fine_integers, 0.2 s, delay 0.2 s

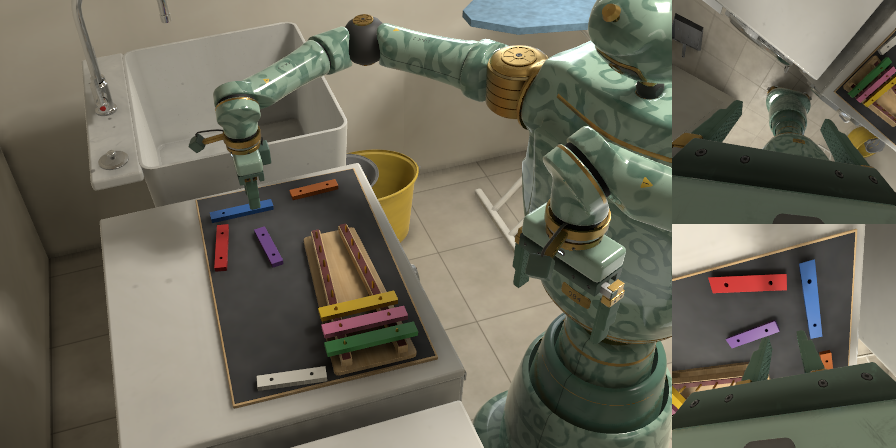R 453 -549 94, 0 1 -100, -39 -92 -1, 36. L 415 133 328, 0 0 -100, 0 -100 0, 110. Base. Camera 996 492 1056, -43 -61 -67, -78 62 -6
45299,-54915,9372,-30717,6285,26,3605,41534,13297,32813,31410,13,-4,11000,0,0,0

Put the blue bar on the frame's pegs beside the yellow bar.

45401,-60696,7958,-30739,6143,-102,3605,41560,13321,32799,31414,14,-5,11000,16,13,5
